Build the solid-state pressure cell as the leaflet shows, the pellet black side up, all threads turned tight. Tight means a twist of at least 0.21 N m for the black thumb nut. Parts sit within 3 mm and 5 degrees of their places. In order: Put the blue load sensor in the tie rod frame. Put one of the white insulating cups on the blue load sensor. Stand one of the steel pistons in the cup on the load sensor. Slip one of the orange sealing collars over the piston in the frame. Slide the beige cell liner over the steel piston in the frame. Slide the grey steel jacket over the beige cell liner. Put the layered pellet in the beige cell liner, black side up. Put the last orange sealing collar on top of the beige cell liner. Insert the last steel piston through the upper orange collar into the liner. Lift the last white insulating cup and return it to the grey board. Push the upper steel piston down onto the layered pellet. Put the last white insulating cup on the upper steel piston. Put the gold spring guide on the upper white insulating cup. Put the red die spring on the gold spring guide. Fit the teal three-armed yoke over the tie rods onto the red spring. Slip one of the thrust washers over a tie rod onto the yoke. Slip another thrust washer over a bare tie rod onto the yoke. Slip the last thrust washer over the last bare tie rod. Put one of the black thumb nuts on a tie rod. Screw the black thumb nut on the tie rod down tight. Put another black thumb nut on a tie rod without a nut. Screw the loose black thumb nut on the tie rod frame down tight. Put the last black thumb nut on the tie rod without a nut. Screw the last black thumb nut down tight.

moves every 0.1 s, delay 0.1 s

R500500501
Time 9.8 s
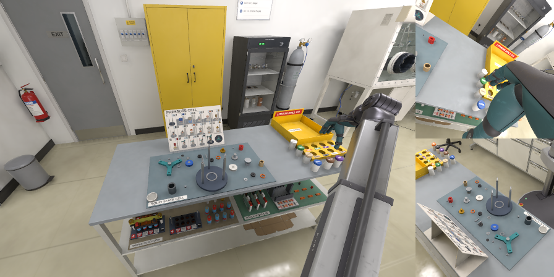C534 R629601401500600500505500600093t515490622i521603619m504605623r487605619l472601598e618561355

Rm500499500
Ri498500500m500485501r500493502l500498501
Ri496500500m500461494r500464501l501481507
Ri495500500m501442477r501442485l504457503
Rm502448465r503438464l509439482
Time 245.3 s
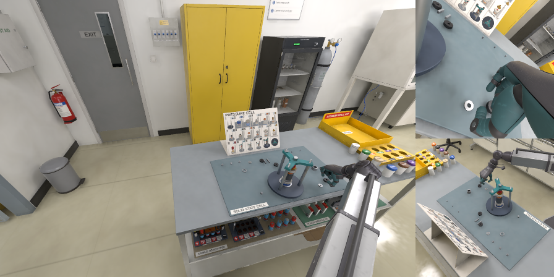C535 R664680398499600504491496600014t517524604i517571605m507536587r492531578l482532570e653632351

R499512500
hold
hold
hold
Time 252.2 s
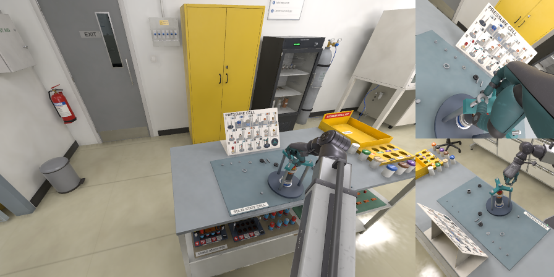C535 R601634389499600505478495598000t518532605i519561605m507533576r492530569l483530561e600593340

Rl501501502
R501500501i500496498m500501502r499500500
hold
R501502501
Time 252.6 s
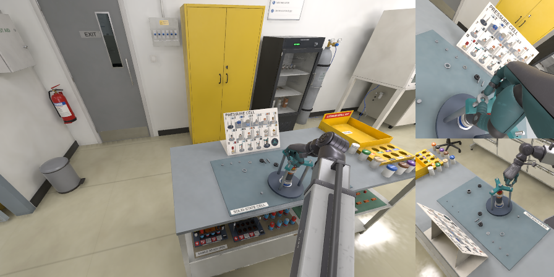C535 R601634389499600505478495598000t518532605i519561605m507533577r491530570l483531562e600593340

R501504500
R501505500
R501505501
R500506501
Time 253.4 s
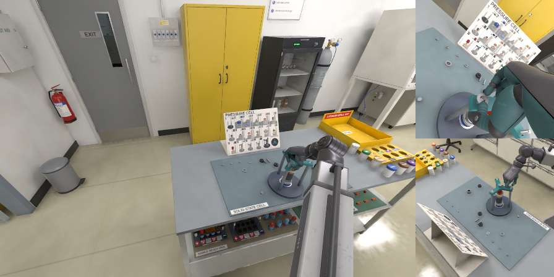C535 R601639389499600504478495598000t517533604i518561605m507534578r491530570l483531562e600597340

R500506501
R500506501
R500505500
R500504500
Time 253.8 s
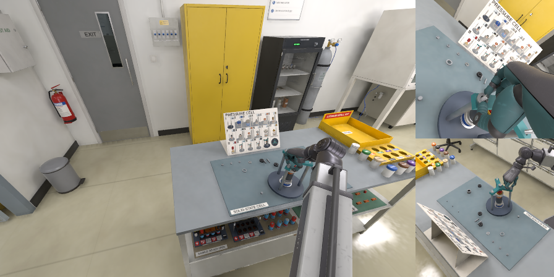C535 R601641389499600505478495598000t517533604i518561605m507534578r491530570l483531562e600599340

R500503501
R500500501
hold
hold
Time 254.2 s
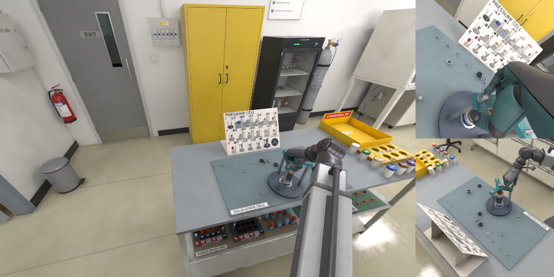C535 R601641389499600505478495598000t517533605i518561605m507534578r491530570l483531562e600599340

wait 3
Rt500501499i501497498r500500499l500500501
R500499501t500500499i500499500r500500499
Rt500499500i500501500r499500500l501500500
R500497501r499500500l501500500
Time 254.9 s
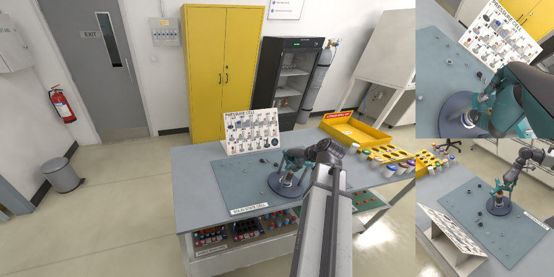C535 R601641389499600505478495598000t517532604i518562605m507534578r491530570l482531562e600598340

R500490502t500498500i500502500r500500499
R498482505t500496500i499505500m500501503r500501503l500500502
R493478516t500493501i499507501l500501504
R487481529t500493500i499508500r500501503l500501505
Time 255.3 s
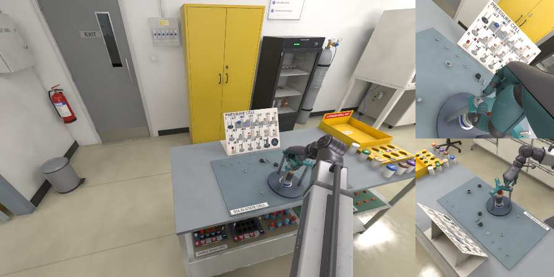C535 R600634392499600505478495598007t517528604i518566605m507534580r491530573l482531564e599593343

R484498537m499501503r500501503l500502504
R483517539t500498499m499501503r500501503l500501502
R483528537500500500500l500501502
R483532536m500501503r500500502l500500502
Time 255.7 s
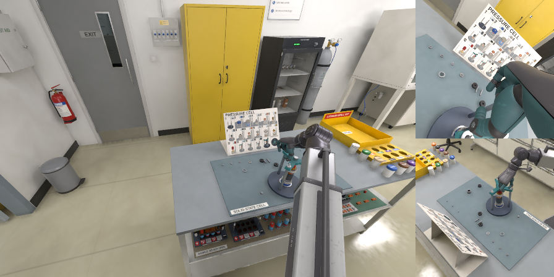C535 R593637406499600504478496598015t517523604i517572605m506535583r491532576l482532567e594596358

R484533534l500500504
R485534534m500501502
R485534534m500501502l500500502
R485535534
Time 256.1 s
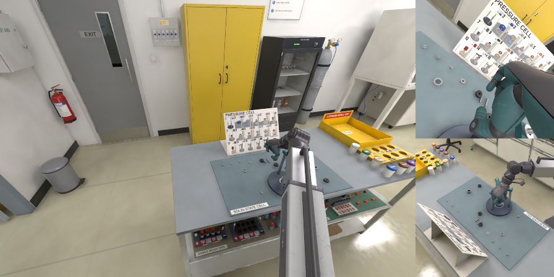C535 R587651421499600503478496598015t517523604i517572605m506536585r491532578l482532570e588607371

R484535534
R484535534m500500501
R486535533
R486536531
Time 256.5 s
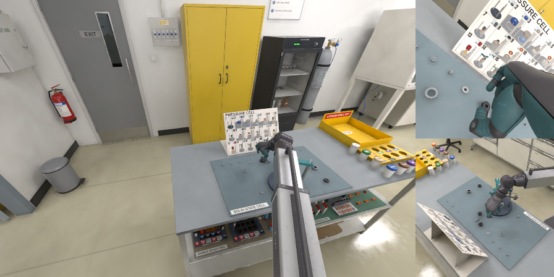C535 R580666435499600503478496597016t517523604i517572605m506537586r491532578l482532570e583620385

R488536526
R490535521
R495529512
R499520504
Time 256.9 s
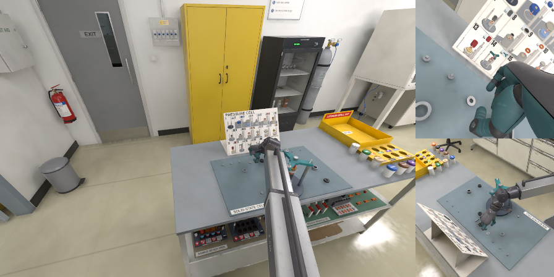C535 R575681446499600504478496598016t517523604i517572605m506536587r491532578l482532570e580632394

R500511501
hold
hold
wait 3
R501500499
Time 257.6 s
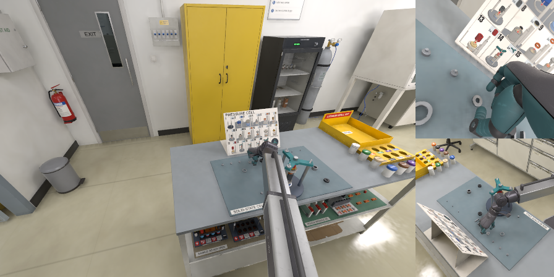C535 R575685447499600504478496598016t517523604i517572605m506536587r491532578l482532570e580634394

hold
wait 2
R500501501
R499503501
R499504501
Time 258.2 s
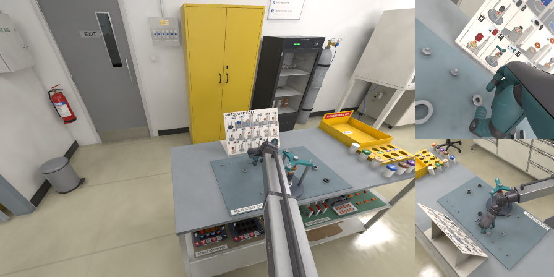C535 R575685446499600504478496598016t517523604i517572605m506536587r491532578l482532570e580635394

R499505501
R499505501
R499505501
R499505500
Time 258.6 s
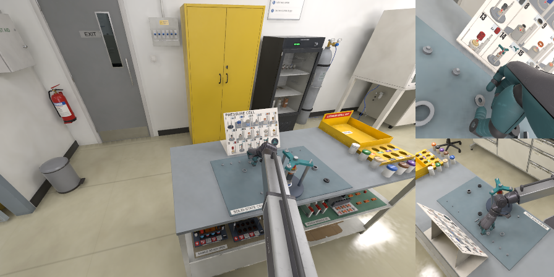C535 R574687447499600504478496598016t517523604i517572605m506536587r491532578l482532570e579637394

R499506500
R500505500
R501505501
R501505501
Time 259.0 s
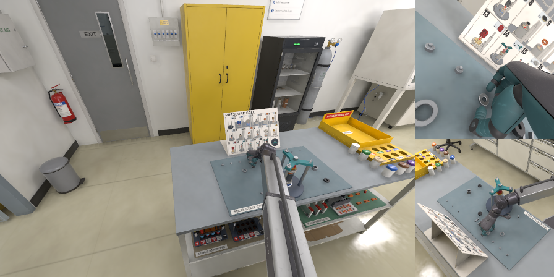C535 R574690447499600504478496598016t517523604i517572605m506536587r491532578l482532570e579639394

R500505500
R500500500
Rt500500501i500499500
hold
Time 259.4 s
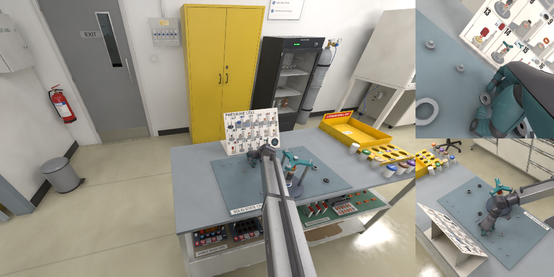C535 R574690447499600504478496598015t517524604i517572605m506536587r491532578l482532570e579639394

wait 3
Rt500502500i500498500
Rt500505500i500495500
hold
Ri500495500
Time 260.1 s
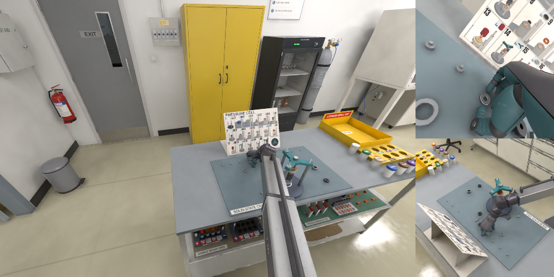C535 R574690447499600504478496598010t517527604i517568605m506536587r491532578l482532570e579639394

Ri501495499
Rt501502500i501495499
Rt501502500i501495499
Rt500503500i500495499
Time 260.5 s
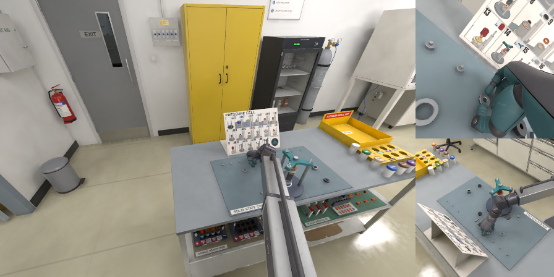C535 R574690447499600504478496598005t518529604i519562604m506536587r491532578l482532570e579639394

Rt500499500i500499500
Rt500502499i500498499m500499498r500499498l501500499
Rt500503498m500498496r500499496l502499496
R501501500t500505498i500497498m500498496
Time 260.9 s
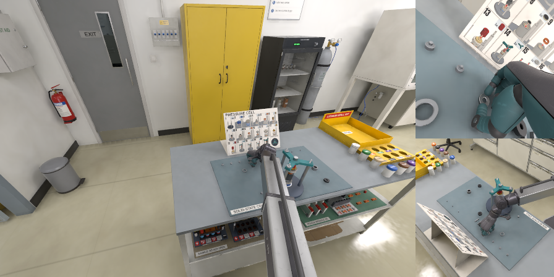C535 R574690447499600504478496598003t518530604i519561604m506536585r491531577l482532569e579639394

Rm500498496r500499496l502499496
R500502501t500503499m500498496r500499496l501500497
Rm500498496r500499496l501500497
Rm500499496r500499496l501500497
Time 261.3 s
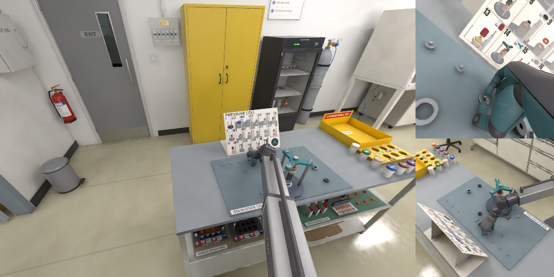C535 R574690447499600504478496598001t518532604i518562604m506533580r491530573l483531564e579639394

Ri501496499m500499496r500499496
hold
Rt500501498m500500497r500500496l500500499
R501498500
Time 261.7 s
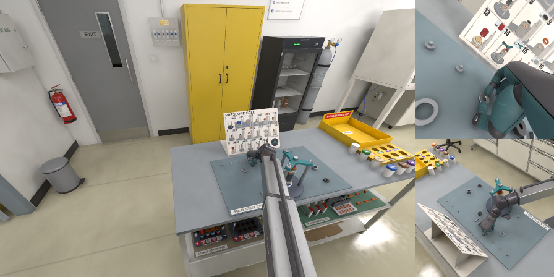C535 R574690447499600504478496598000t518532604i519562604m507532576r492529570l483531561e579639394

R501489500
R503477498
R509465493
R514457488i500496498r500500498
